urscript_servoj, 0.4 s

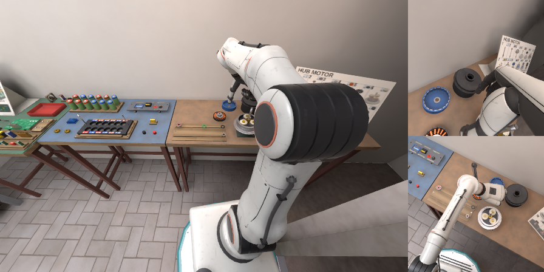R joints 4 6 96 -57 74 68, 632 -150 986, 15 5 -99, 22 -97 -1, 63, tips 22 8 178, 22 122 179, 9 62 103, -14 57 92, -31 56 83. Torso joints 352. Base. Head -9 49. Camera 18 144 1415, 65 -10 -75, -15 -99 0
servoj([0.0774, 0.0998, 1.6797, -0.9934, 1.2929, 1.1818])
rq_move(137)
set_thumb([0.022, 0.008, 0.178])
set_index([0.022, 0.122, 0.179])
set_middle([0.009, 0.062, 0.103])
set_ring([-0.014, 0.057, 0.092])
set_little([-0.031, 0.056, 0.083])
set_torso([0.352])
set_base([0.000, 0.000, 0.0000])
set_head([-0.1512, 0.8514])

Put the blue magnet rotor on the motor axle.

servoj([0.0447, 0.3422, 1.4734, -1.0016, 1.2445, 1.2697])
rq_move(114)
set_thumb([0.021, 0.000, 0.177])
set_index([0.022, 0.133, 0.178])
set_middle([0.008, 0.062, 0.106])
set_ring([-0.014, 0.057, 0.094])
set_little([-0.029, 0.056, 0.085])
set_base([0.000, 0.000, -0.0002])
